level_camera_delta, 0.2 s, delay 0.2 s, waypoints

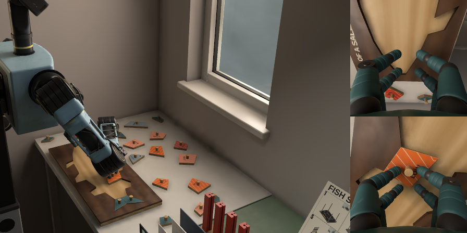R -243 1011 1508, 0 100 0, -51 0 -86, 25, tips 19 -20 131, 19 22 131, -19 18 131, -19 -18 131. L -405 968 1681, 0 100 0, -84 0 -55, 23, tips 19 20 131, 19 -20 131, -19 -20 131, -19 19 131. Base. Camera 1872, 1 44 90, 100 -3 0

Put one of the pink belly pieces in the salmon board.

R513472503500500500498t500500500i500498500m500501500r500499500 L500500500501501499499t500499500i500500500m500500500r500500500 B500500500
